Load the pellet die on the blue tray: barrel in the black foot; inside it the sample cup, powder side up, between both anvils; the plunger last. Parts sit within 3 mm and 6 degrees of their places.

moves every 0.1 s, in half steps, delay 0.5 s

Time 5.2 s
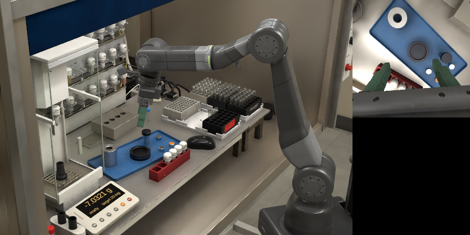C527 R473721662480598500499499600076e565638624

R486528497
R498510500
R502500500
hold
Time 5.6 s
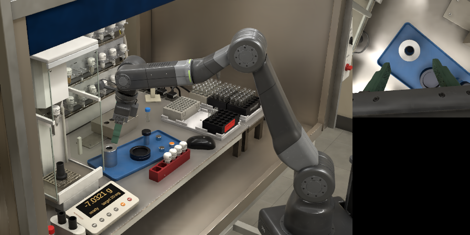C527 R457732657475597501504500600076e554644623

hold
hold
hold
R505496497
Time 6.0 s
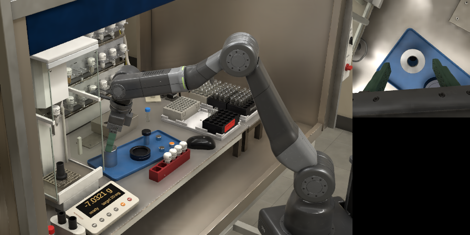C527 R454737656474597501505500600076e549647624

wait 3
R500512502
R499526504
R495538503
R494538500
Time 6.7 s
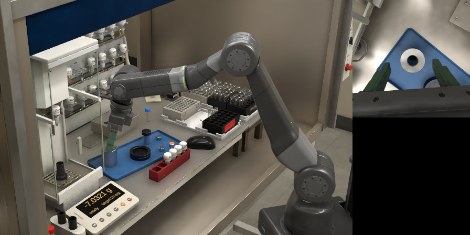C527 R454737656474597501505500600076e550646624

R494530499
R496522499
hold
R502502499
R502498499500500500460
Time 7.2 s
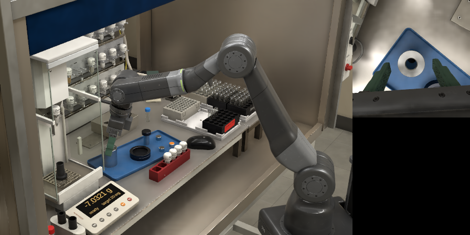C527 R453742657474597501505500600076e547648624

R502498499500500500460
R502498499502500500460
hold
R502498499500500500460
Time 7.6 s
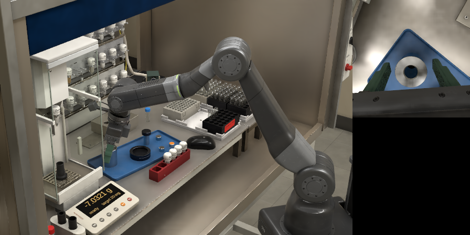C527 R452748657474597501505500600076e544650625

R502498499500500500460
R502498499500500500490
R502498499500500500490
R502498499500500500490
hold
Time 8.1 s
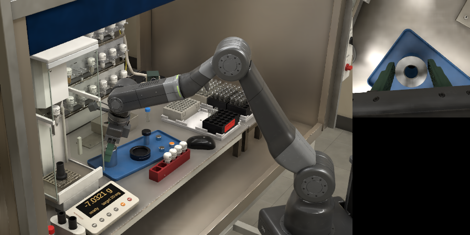C527 R452748657474597501505500600049e544650625

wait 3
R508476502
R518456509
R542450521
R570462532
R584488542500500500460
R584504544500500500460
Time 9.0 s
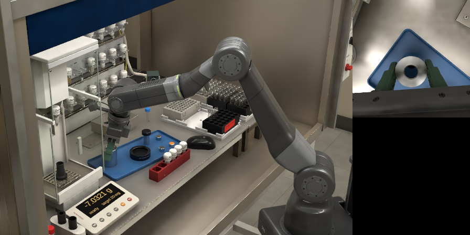C527 R452748657474597501505500600050e544650625

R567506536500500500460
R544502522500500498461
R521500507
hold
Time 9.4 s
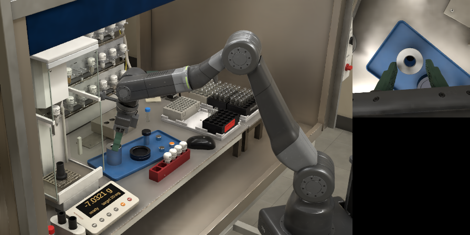C527 R460740662474597501505500600051e553645626

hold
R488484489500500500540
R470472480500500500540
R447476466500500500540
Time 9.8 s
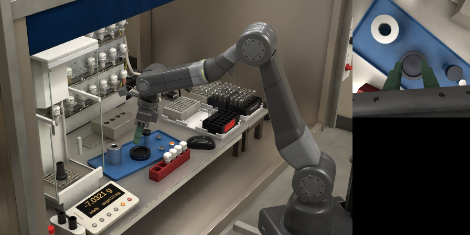C527 R475741670474597501505500600022e561641628

R434488458500500502540
R442494462500500502540
R460496471502500500532
R481498485
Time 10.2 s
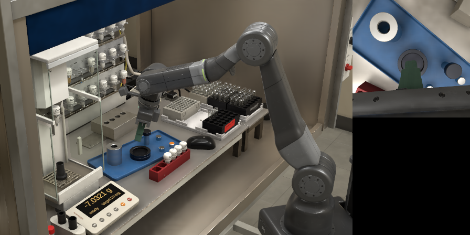C527 R473738668474597501505500600000e560641627

R495498495500500502500
hold
hold
R500512500
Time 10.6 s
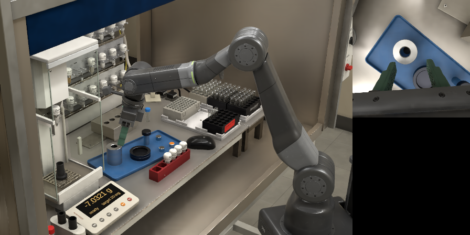C527 R461736661474597501505500600065e554644625

R496528499
R492540500
R492540500
R494532500
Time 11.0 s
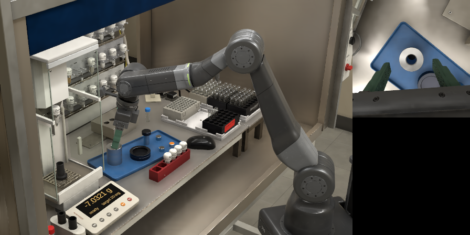C527 R458736660474597501505500600076e553645625

R496522499
R500510498
hold
R502498499
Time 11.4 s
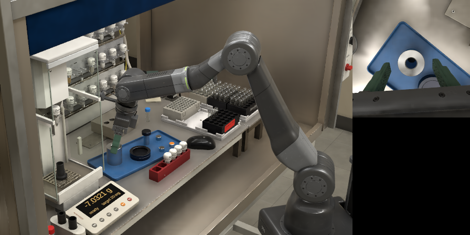C527 R457742660474597501505500600076e550647625

R502498499500500500460
R502500499500500500460
R502498499500500500460
hold
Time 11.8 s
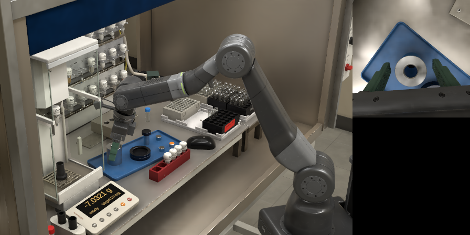C527 R456748660474597501505500600076e547649626

hold
R502498499500500500460
R502498499500500500490
R502498499500500500490
R502498499500500500490
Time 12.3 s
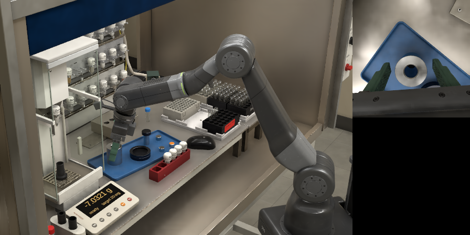C527 R456748660474597501505500600076e547649626

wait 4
R506480501
R513462505
R535452515
R558456525
R572474533
R574492535
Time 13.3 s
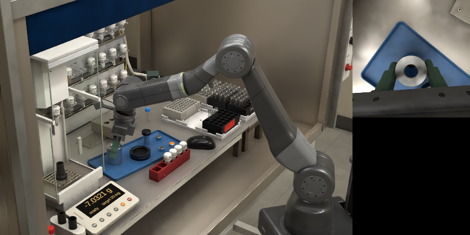C527 R456747660475597501505500600050e547648626

R559500527
R541496517
R523494508
hold
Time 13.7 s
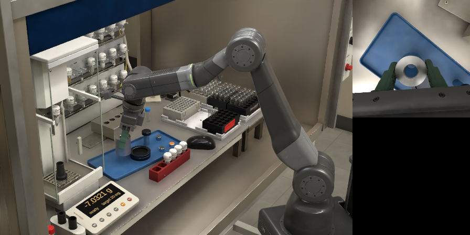C527 R467740665474597501505500600050e557643627

hold
hold
R503504497
R503512495
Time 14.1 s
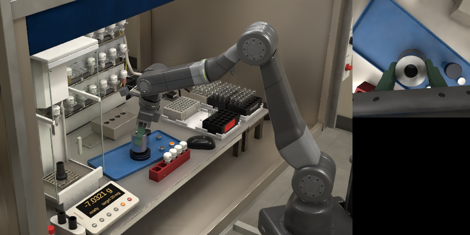C527 R476741670474597501505500600050e561640628

R501514496
R500508498
R502502499
hold
hold
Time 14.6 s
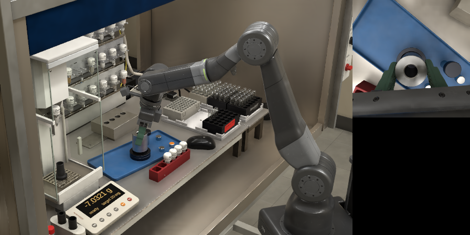C527 R476741670474597501505500600050e562640628

R502500499500500500516
hold
hold
hold
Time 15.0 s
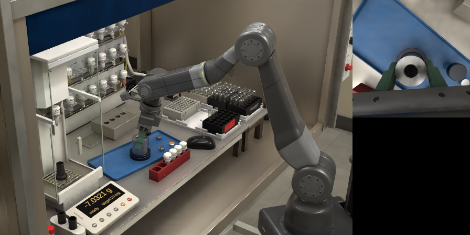C527 R476745670474597501505500600050e560641629

hold
hold
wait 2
R509478498
R515458498500500500465
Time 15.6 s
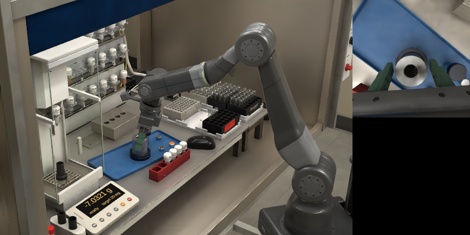C527 R476745670474597501505500600066e560641629

R521444499
R526444503500500498500
R542464515500500485500
R555490526498500475500
R558510531498500468500
R555520528500500469500
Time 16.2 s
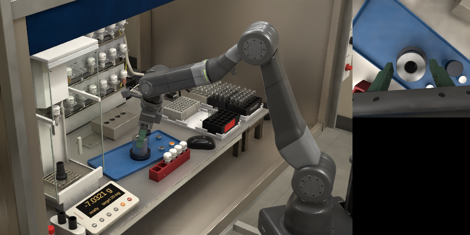C527 R478739670474597501505500600066e565639627

R540540521501500480500
R526554513501500490500
R513552505
R506540500
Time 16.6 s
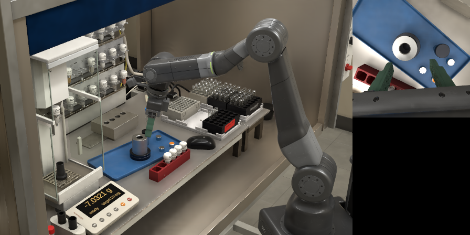C527 R486733673484599500505500600066e567638628

R503520497
hold
hold
hold
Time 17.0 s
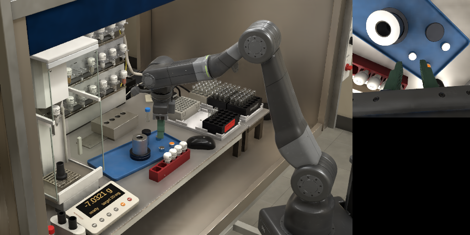C527 R494741678500600500505500600031e563641632

R500514500
R500530500
R500530500
R502522500
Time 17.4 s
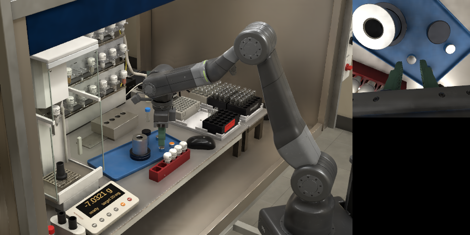C527 R495747678500600500505500600031e560642632

R502512499
hold
hold
R502498499500500500469
hold
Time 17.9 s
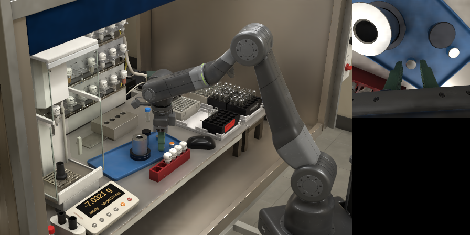C527 R494752679500600500505500600031e558643634

hold
hold
hold
hold
hold
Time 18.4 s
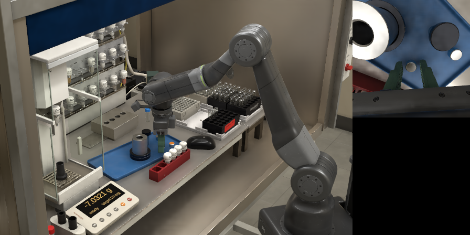C527 R494754678500600500505500600031e557644634

hold
R502478499
R502454499
R500432498
R497420495
R482426489
R462444480
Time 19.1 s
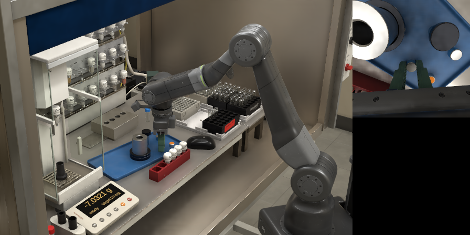C527 R494754679500600500505500600018e557644634

R441472471
R433494464
R442502469
R462502480500500502500
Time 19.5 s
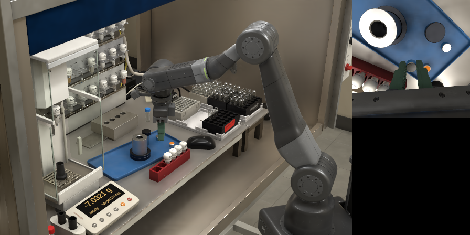C527 R494741678500600500505500600018e563641632

R484500490
R497498495
hold
hold
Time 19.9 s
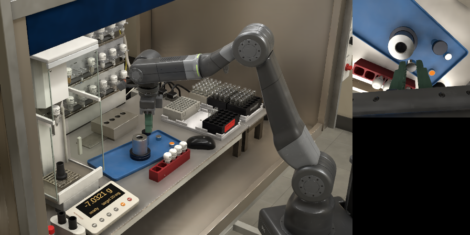C527 R482733673501600500505500600018e557643630

R500506498
R501512496
R503514497
R502510499
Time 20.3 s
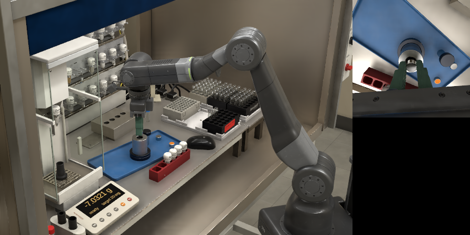C527 R477734670500600500505500600018e554645629

R502506499
hold
hold
hold
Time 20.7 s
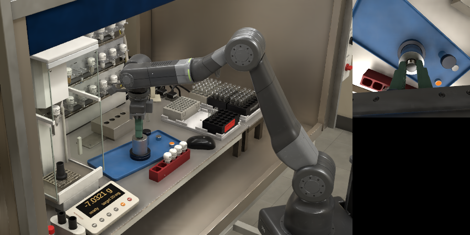C527 R476736670500600500505500600018e553645629

R502496499500500500512
hold
R502498499
hold
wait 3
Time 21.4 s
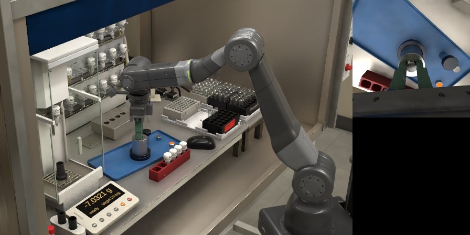C527 R476737670500600500505500600018e553645629

hold
R515486506
R531476516
R558482533
R581494547
R591498554
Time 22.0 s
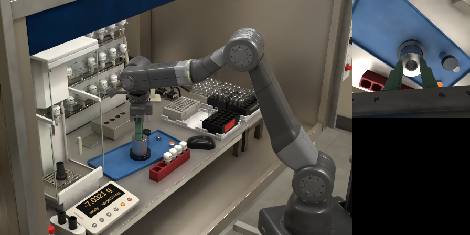C527 R476737670500600500505500600030e553645629

R588504553
R568528540
R544552524
R520558509
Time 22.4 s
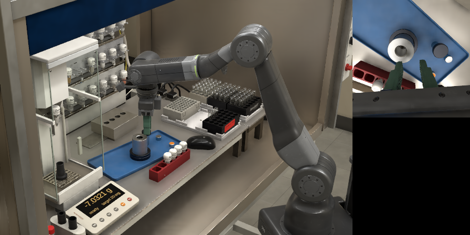C527 R488735677500600500505500600030e561641631

R508548502
R502526499
hold
hold
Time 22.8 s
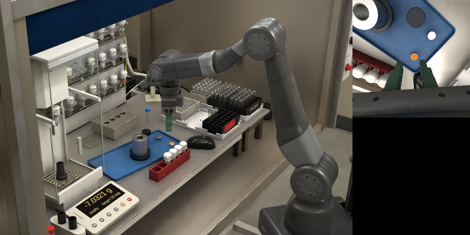C527 R502739686500600499505501600030e567639633

R500514498
R500528498
R500528498
R500522498
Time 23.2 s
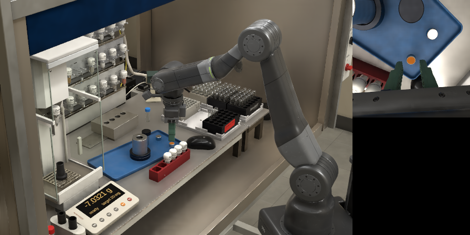C527 R503748687500600500505500600030e564641636

R500512498
hold
hold
R502498499500500500470
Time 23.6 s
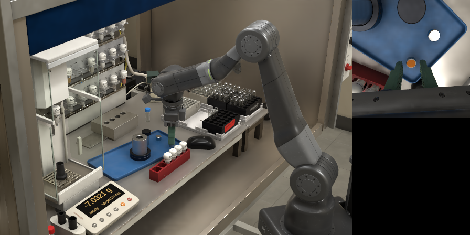C527 R503752687500600500505500600030e562642637

hold
hold
hold
hold
hold
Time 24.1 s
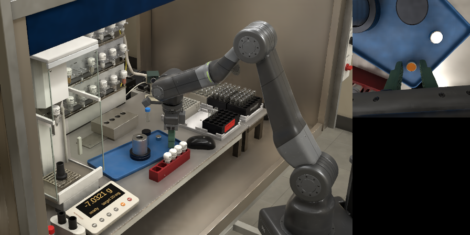C527 R503754686500600500505500600030e561643637

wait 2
R502478499
R502454499
R500430498
R495418495
R479426484
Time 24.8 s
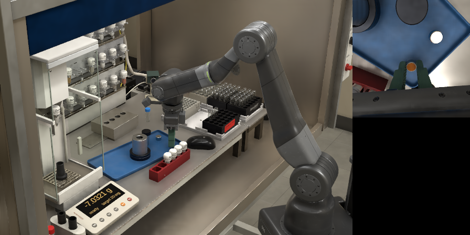C527 R503754687500600500505500600018e561643637

R462446472
R442472460
R427492453
R424502450
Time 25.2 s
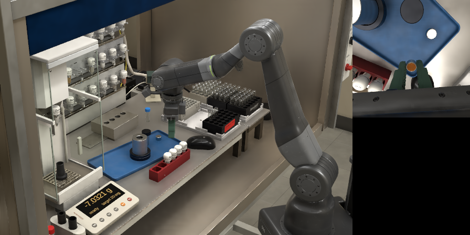C527 R503743686500600500505500600018e565640635

R427504453
R445504463
R465502475
R485498486
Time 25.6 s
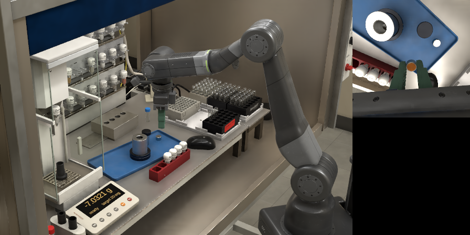C527 R490733678501600500505500600018e562641631

R497498495
hold
R502498499
R502498499
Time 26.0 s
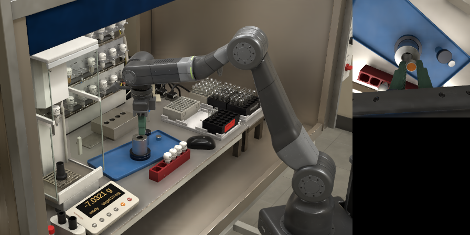C527 R478734671501600500505500600018e555644630

R502504499
R502512499
R503514497
R503510497
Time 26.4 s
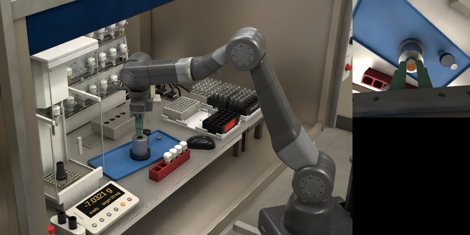C527 R476734670500600500505500600018e554645629

R502504499
hold
hold
hold
R502498499500500500512
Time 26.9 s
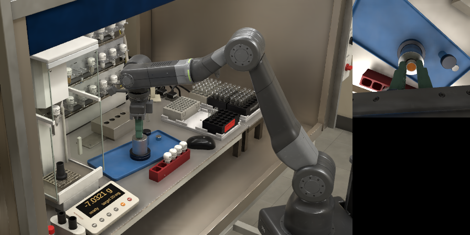C527 R476737670500600500505500600018e553645629

hold
hold
hold
hold
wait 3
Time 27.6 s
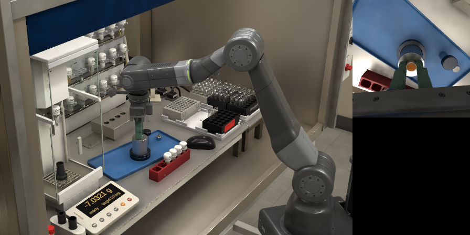C527 R476737670500600500505500600018e553645629

R504496499
R510486511502498500500
R518478527502494500500
R532482554500488502500
